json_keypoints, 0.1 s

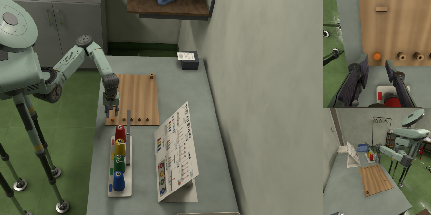R 524 -129 873, 0 0 -100, 93 -36 0, 36. Base. Camera 230 -1210 2187, 33 58 -74, 91 -41 8
{"arm": {"points": [524.6, -128.4, 993.4, 498.3, -118.7, 873.4, 550.4, -138.6, 873.3]}, "base": [0.0, 0.0, 0.000]}

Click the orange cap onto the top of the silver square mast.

{"arm": {"points": [525.8, -128.2, 984.4, 502.0, -119.2, 864.4, 549.4, -137.3, 864.3]}, "base": [-0.1, 0.1, 0.000]}
